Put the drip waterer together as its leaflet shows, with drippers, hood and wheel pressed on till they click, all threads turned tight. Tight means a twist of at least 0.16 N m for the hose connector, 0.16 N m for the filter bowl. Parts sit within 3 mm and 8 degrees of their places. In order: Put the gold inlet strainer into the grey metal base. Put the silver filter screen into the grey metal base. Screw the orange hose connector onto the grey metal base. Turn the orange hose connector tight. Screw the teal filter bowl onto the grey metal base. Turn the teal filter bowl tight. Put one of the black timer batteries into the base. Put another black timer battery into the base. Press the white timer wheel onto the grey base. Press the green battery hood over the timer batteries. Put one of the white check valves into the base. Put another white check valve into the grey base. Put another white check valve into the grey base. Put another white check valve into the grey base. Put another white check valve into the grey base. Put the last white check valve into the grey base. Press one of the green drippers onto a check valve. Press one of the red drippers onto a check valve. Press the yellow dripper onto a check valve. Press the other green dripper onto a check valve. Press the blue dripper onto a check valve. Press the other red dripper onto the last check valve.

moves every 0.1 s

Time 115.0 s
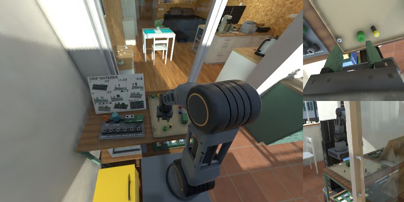C547 R522648345499600500600501496052e533539285 E493547

R538514494500495499500
R527512496
R516510498500499499500
R508508499
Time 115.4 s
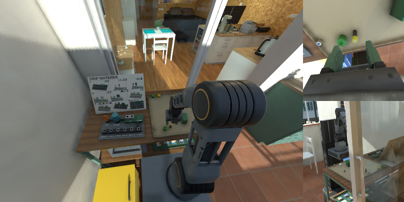C547 R534653343499600500600501500052e536539287 E493547

R504504500
hold
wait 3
R500500500500500500474
hold
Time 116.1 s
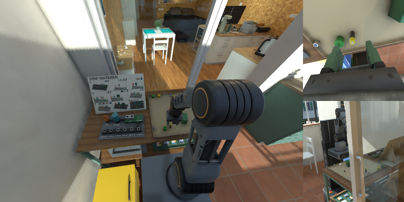C547 R536655343500600500600500501052e536540288 E493547

hold
hold
hold
hold
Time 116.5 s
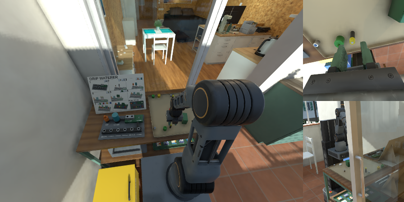C547 R536655343500600500600500501032e536540288 E493547

hold
hold
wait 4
R499504501
R498510503
